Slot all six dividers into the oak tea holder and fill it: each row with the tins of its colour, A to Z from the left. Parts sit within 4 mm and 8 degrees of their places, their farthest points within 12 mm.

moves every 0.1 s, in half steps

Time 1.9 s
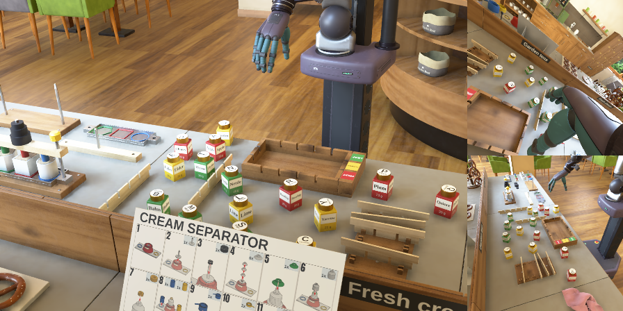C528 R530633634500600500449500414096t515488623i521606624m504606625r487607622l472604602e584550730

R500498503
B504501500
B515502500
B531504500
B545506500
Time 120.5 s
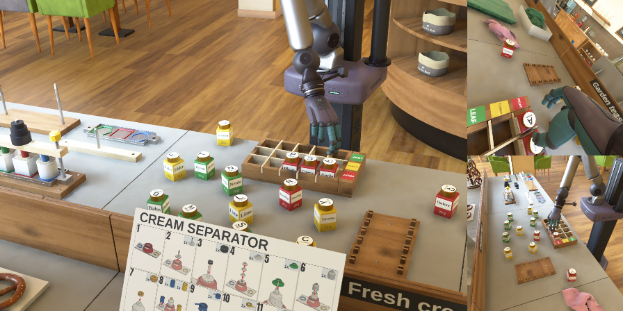C528 R561682599500600500530500405059t515510624i524583626m506583626r490540565l478540558e534560676

R620492440500510500500e464546428
R620494440498510501500l500499501e500538415
R620498440497510500500
R622502442497510500500
R622504442499510498500
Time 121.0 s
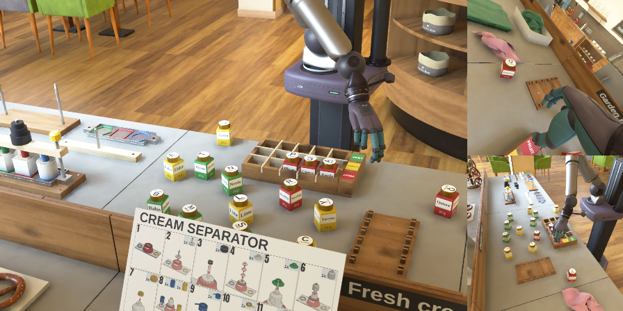C528 R591682584500600500522500403059t515510624i524583626m506583626r490540566l478539559e533569657

R622506442500510500500
R620508443500510500500e560548408
R620510443500510500500
R620514443500508500500
R617518443497508500500
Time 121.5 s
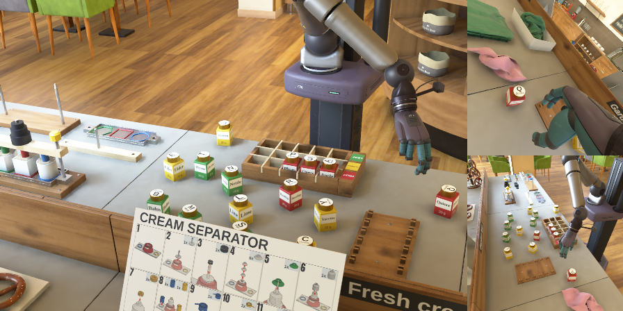C528 R615684572500600501516501401059t515510624i524583626m506583626r490540566l478539559e547580637

R610526447497508500500
R600532453497510500500
R573536465
R547538478500504500500
R521526490
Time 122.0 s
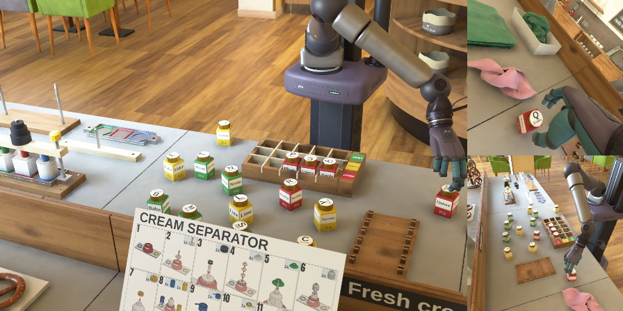C528 R635692562500600500510500401059t515510624i524583626m506583626r490540566l478539559e563592625

hold
hold
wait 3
R498498504
R498496504
hold
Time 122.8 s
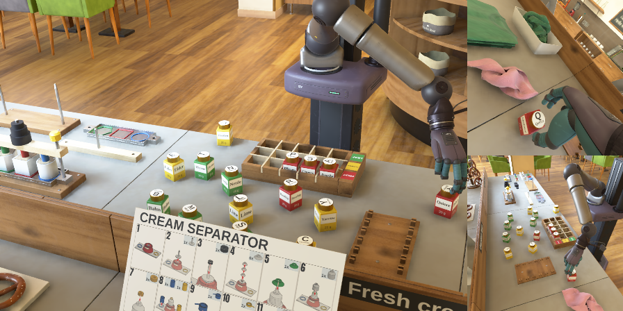C528 R636693562500600500510500401059t515510624i524583626m506583626r490540566l478539559e564593624

hold
hold
R498514501t500505500i500495500m500495500
R498528501499500498500
R498534501t500505500i500495500m500495500
R500528503t500504500i500495500m500494500
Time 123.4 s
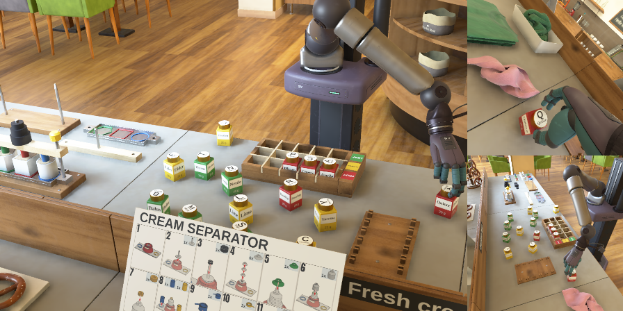C528 R635697562500600500510500400049t515514625i524579626m506579626r490540566l478539559e565595623

R500516503t500504500i500494500m500494500
Rt500504500i500494500m500494500
Rt500504500i500494500m501494500
R500500503t500504500i500494500m500494500
Rt500505500i500494500m500494500
